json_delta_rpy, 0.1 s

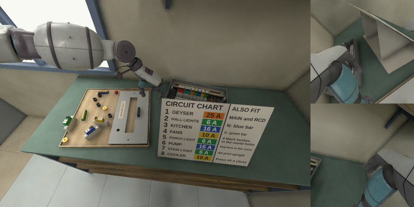R 470 -547 410, 0 0 -100, 87 -49 0, 119, tips 21 -14 152, 30 130 154, 6 130 155. L 624 43 153, 1 1 -100, 6 100 1, 46, tips 21 -12 153, 21 -104 154, 9 -54 92. Base. Head 3 52. Camera 197 4 623, 62 3 -79, 5 -100 0

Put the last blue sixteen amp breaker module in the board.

{"left": {"position": {"x": -12.4, "y": 20.6, "z": -0.1}, "rotation": {"roll": -0.2, "pitch": -0.2, "yaw": -8.2}}}
